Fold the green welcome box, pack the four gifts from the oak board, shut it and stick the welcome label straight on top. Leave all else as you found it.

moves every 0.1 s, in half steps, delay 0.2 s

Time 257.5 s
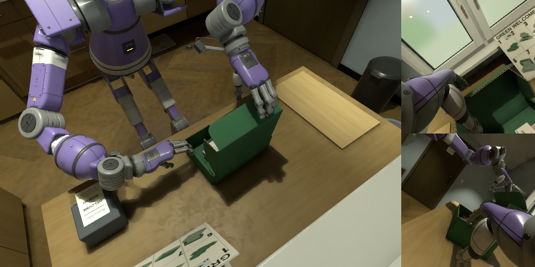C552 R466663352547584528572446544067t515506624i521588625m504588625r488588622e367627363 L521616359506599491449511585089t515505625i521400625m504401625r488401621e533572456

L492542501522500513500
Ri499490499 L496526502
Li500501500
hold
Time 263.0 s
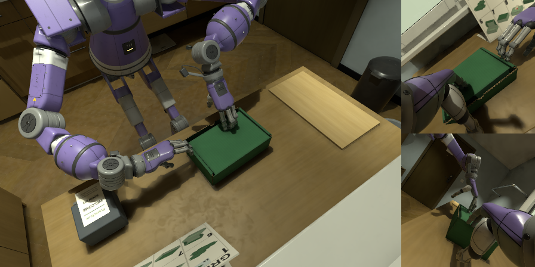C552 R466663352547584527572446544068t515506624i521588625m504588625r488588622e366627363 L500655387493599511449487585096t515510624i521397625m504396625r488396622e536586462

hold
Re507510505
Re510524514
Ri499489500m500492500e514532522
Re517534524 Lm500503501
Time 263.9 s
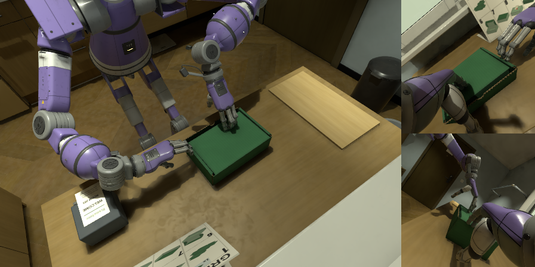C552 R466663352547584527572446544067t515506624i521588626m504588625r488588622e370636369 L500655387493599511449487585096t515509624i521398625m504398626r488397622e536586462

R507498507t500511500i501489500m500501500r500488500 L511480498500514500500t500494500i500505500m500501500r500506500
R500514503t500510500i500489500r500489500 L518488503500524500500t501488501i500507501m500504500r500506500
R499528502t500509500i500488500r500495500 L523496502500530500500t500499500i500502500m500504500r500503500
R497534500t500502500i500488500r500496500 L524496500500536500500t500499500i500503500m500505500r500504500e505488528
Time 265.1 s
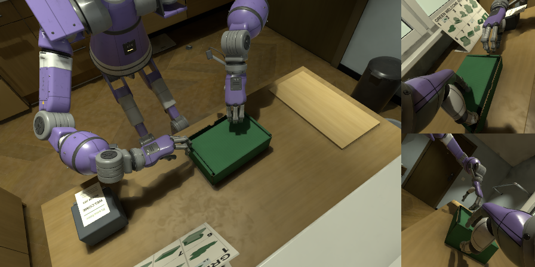C552 R465657353543586526574450544041t515525625i521574626m504588625r488569622e369635369 L512650388501599514506486599058t515488624i521415626m504414625r488411622e538581474

R451474493500526500500t500499500i500496500m500494500r500497500 L528496502500538500500
R456482496500532500500i500496501m500490500 L527496504500538500500
R460486498500536500500i500497500m500488500e418474526 L525494503500538500500
R460488498500538500500m500488500e418466526 L525494503500538500500
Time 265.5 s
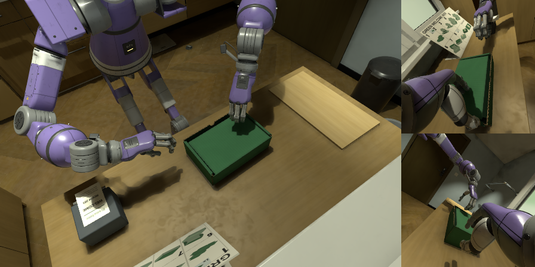C552 R454650352546587518581450532036t515526624i521571625m504584625r488571622e354631371 L517648388504599513532487594067t515494624i521412625m504412625r488411622e538582475

R461488497500538500500t501511497i500493498m500499499 L524494500498538499500
R462490498501538498500t500499500i501500500m500499500 L525496503497538500500e499504487
R462490498501538498500t500499500i500499500m500499500 L524496504495534504500
R461490500500538500500t500508498i500495499m500494499 L523500509493528507500
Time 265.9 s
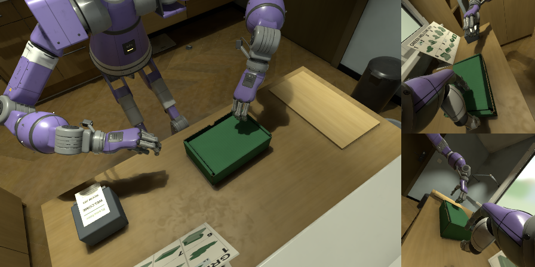C552 R445647350550587503586450506024t516531623i521565625m504574625r488569622e334623377 L523647389507599510559488580068t515494624i521412625m504412625r488411622e538584474

R462488498499536502500t500498501i500502500m500497500 L521508515488520514500
R464488499500536500500m500497500 L521514519482514519500
R468488504501534498500i500505501 L521518522478510524500
R467486494501536498500m500499500 L520520524476508527500
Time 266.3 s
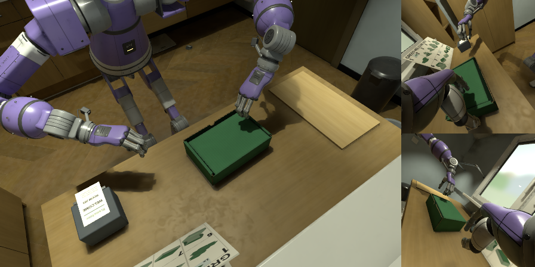C552 R437645349549587489585450483025t515528624i521567625m504570625r488569622e322609381 L527648391499600500572501569068t515494624i521412625m504412625r488412622e538588477

R466486469500540500500 L520520524476506527500
R462488449500542500500 L520522524476506527500
R464490440502540501500 L518522523475506529500
R467490440500538503500 L517522521476504527500
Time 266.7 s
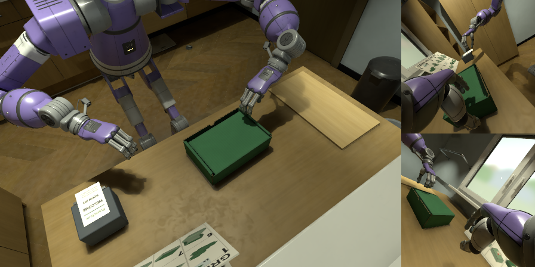C552 R429641344545586477576449460028t515526625i521569625m504569625r488569622e320619392 L531651395479596483573527563068t515494624i521412625m504412625r488412622e537596483

R467490443499538502500 L513526516479504522500
R468490448500538500500 L508530510484504516500e489542495
R467490450500536500500 L499532504491502509500e490540493
R457492457497532498500 L496534499497500505500e490536493
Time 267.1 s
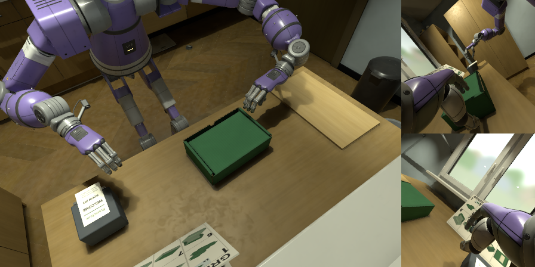C552 R423640333538586467565450443028t515526625i521569625m504569625r488569622e323627396 L533655398464589471569546556068t515494624i521412625m504412625r488412622e536601484

R434502476492524494500 L495524497e493524493
R419512494487514491500 L495520497e495518494
R425516516485504490500 L498516499e496512495
R437520531486498488500 L499520502e495516497
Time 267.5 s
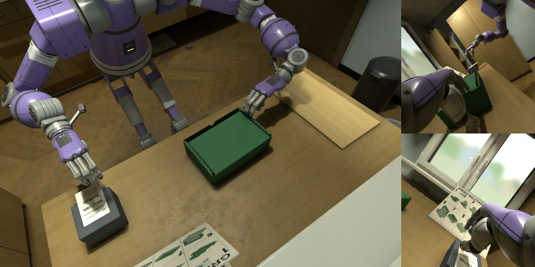C552 R411639326533584457551446433028t515526625i521569625m504569625r488569622e325633402 L532661398461586468567550554068t515494624i521412625m504412625r488412622e534609483

R445518537488494489500 L499524502e493518495
R445524540485494490500 L499528502m500502501e495516494
R448532546479492485500 Li501504501e496512495
R453542543475492480500 Lm500505502
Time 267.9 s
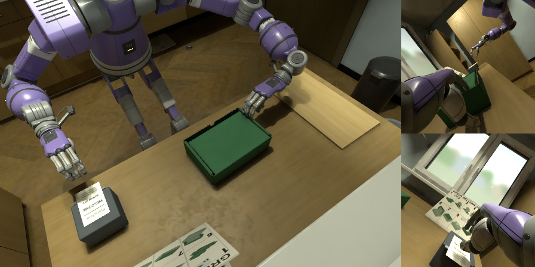C552 R397642333542575449547434441028t515526625i521569625m504569625r488569622e315626426 L532663398460585467567552553072t515494624i521408625m504408624r488411621e533612482

R464550514474492477500 Li501507501m499506502
R479550488478494479500 Li500508501m499507502
R494542481483498486500 Li500509501m500508502
R504528488491500491500 Li500509501m500508501
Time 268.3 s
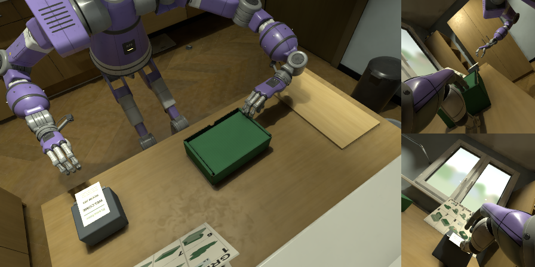C552 R389650338553560440540420455028t515526625i521569625m504569625r488569622e312620434 L532663398460585466566553553072t515494624i521407625m504408625r488411622e533613482

Li500510501m500508501
R504504498498500499500 Lm499509501
L497524500i500510501
Li500511501m500509501
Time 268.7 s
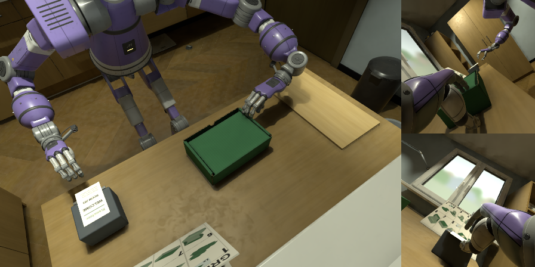C552 R390654336557553437535415461028t515526625i521569625m504569625r488569622e314624431 L532663398459585466566553553070t515494624i521409625m504409625r488412622e533613482

R501500498 Lm500509501
Li500511500m500509501
Li500511500m500509501
Li500511500m500510501
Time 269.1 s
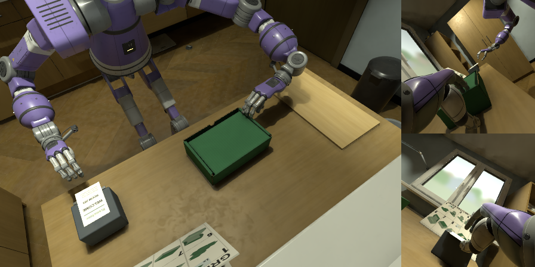C552 R389654336557553437535415461028t515526625i521569625m504569625r488569622e314624431 L532663398459585466566553553069t515494624i521410626m504410625r488412622e533613482

Li500511500
Li500511500
hold
R510508490496500495500 L499528502i500511500
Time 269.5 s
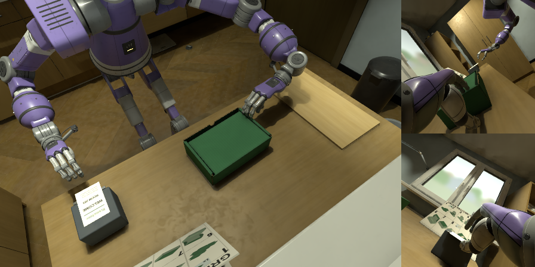C552 R389654336557553437535415461028t515526625i521569625m504569625r488569622e314624431 L532663398459585466566553553068t515495624i521411625m504411625r488412622e533613482

R520524475488500489500 L500532503
R528530464485500487500 L500534503m499509500
R531524456488500489500
R530514457495500494500 Lm499510500
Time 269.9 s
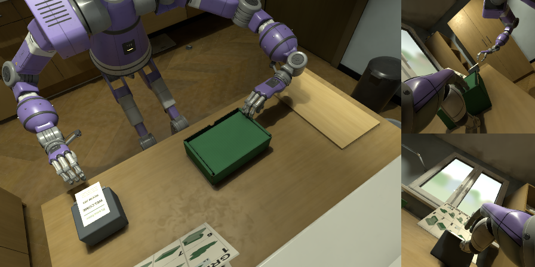C552 R392657333559546434531411466028t515526625i521569625m504569625r488569622e316628428 L532663398459584465566554553069t515494624i521411625m504411626r488412622e532613481

R525508464
R518504474 Li499513501
Lm500511501
R503500495
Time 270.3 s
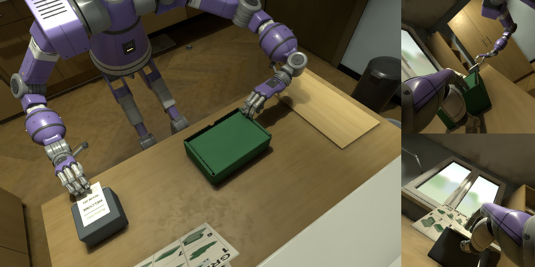C552 R397659325561541432527409470028t515526625i521569625m504569625r488569622e322636420 L532663398459584465566554552069t515494624i521411625m504411625r488412622e532613481

Li500514500
hold
hold
Li500514500
R504502498 Lm500511500
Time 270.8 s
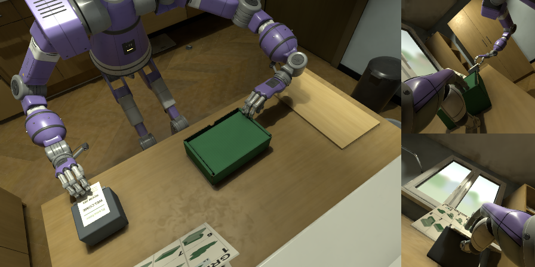C552 R398660324561541432527409469028t515526625i521569625m504569625r488569622e323636419 L532663398459584465566554552069t515494624i521411625m504411625r488412622e532613481

Li500514500
Lm500511500
Li499515500
hold
Rt500504500i500497500m500498500r500497500
Rt500506500i500495500m500495500r500495500
Rt500506500i500495500r500495500 Li500515500
Rt500505500i500495500m500495500r500495500
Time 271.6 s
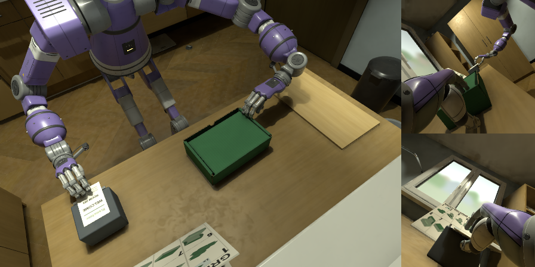C552 R398660324561541432527409469023t515528625i521566625m504567625r488567622e323636419 L532663397459584465566554552068t515494624i521411625m504412625r488412622e532613481

Rt500505500i500495500m500495500r500495500
Rt500505500i500495500m500495500r500495500 Lm500511501
Rt500505500i500495500m500495500r500495500
Rt500505500i500495500m500495500r500495500
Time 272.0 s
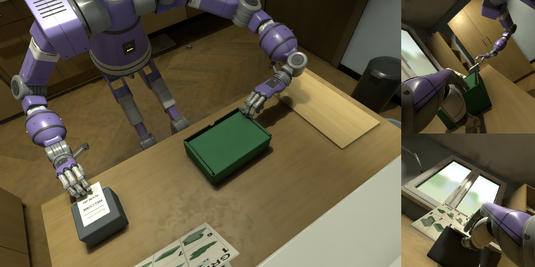C552 R398660324561541432527409469010t515535625i521560625m504560625r488560622e323636419 L532663397459584465566554552068t515494624i521411625m504412625r488412622e532613481

Rt500505500i500495500m500495500r500495500
Rt500506500i500494500m500495500r500494500
R503500500i500495500m500495500r500495500 L499528502i499516499
R500500503t500506498i500497499m500499499r500495500 L494510501
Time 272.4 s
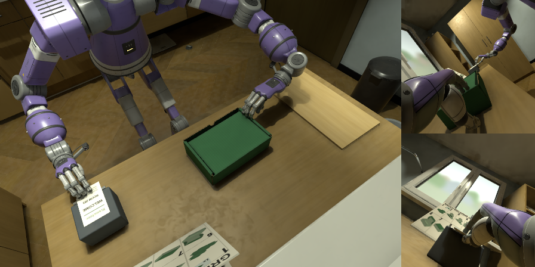C552 R398660324561541432527409469000t515540625i521555626m504555626r487554622e323636419 L532663397459584465566554552068t515494624i521411625m504412625r488412622e532613481

R497500508t501512495i499494497m500498498r500498499 L492490497510500492500
R492496514t502518492i499491495m501496497r501496498 L496480492514498488500i500512500m500508500
R487494522t502517493i499489495m501495497r501495498 L500476490518498481500i500507500m500504500
R480490532500500500500m501494497 L502470487523496474500i501501500m499500500
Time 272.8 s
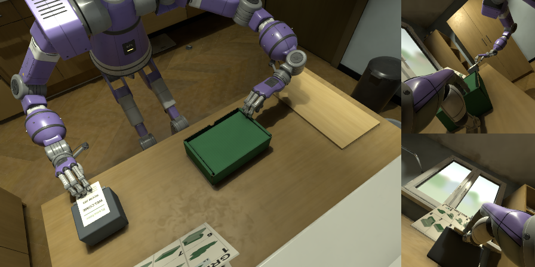C552 R397659325561541432527409470000t515543624i521554626m504555625r487553622e322636420 L531661397462587469568549555058t515494624i520423625m504420626r488412622e533611483

R475484539 L504464483525494471500i501490501m500493500
R473476545i499489496m500495498 L507464480525494471500i501487500m500491499
R469466551502500501500 L507466480526494474500i500489500e511456478
R468448549510500510500 L504466481526494474500m500496500e508456474
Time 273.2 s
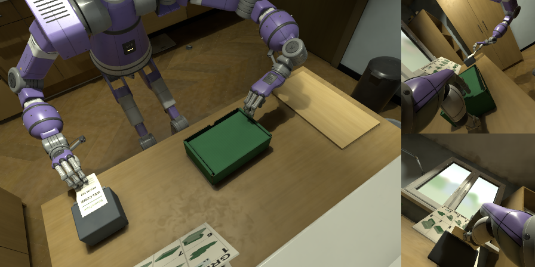C552 R393656331561541432527409469000t515544624i521554625m505554625r488548621e319633425 L532655394478596482572528563061t515494624i521420626m504418626r488412622e535605483

R473432542521500519500 L504464481524494473500
R488424524522500521500 L503468475523496474500
R505426503518500515500 L503472465522496476500
R519434477514500512500 L494480449515496482500
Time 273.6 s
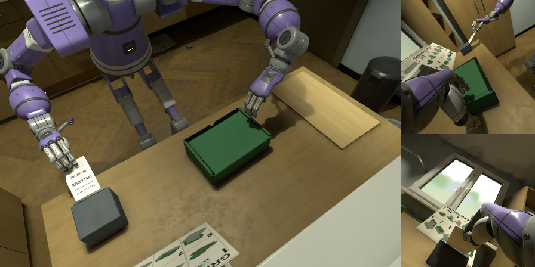C552 R387645341556553437536415460000t515543624i520554626m504554625r488548621e312620436 L534648391498600499572503569067t515494624i521412625m504412626r488412622e537597477

R531444456510498510500 L489486439508498489500
R558464448507498505500 L489494443
R584484454503500502500 L492498460501500498500
R588492469 L497500480
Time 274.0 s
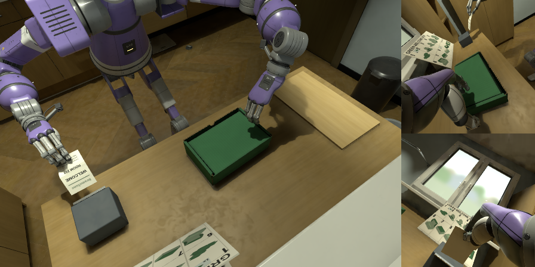C552 R392632335552564443543423453000t515543624i520554626m504554625r488548621e309614432 L533644381509599508571488570067t515494624i521412625m504412626r488412622e536592465

R579494482
R569498489498498499500 L500500500
R567500491
R571500496500498500500
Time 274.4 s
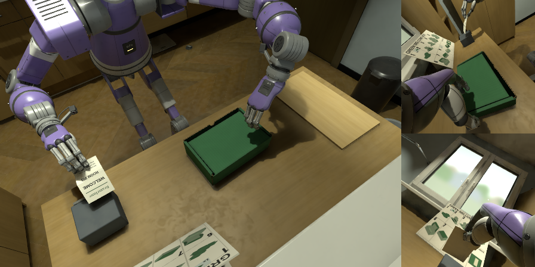C552 R411631329552564444543423452000t515543624i520554626m504554625r488548621e322635417 L532644377509599509570487570067t515494624i521412625m504412626r488412622e534592459

R572498502
R573496505
R571498506
R571498511500498500500
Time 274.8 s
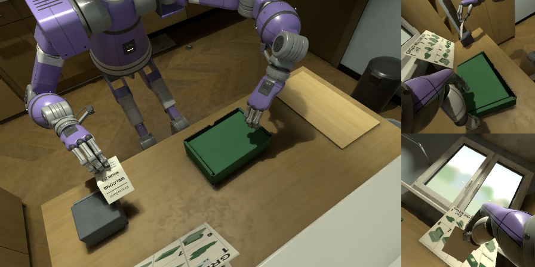C552 R424631329552564444544424453000t515543624i520554626m504554625r488548621e332644412 L532644377509599509570487570067t515494624i521412625m504412626r488412622e534592459

R566498517
R566498522
R564498523
R562498524500498500500
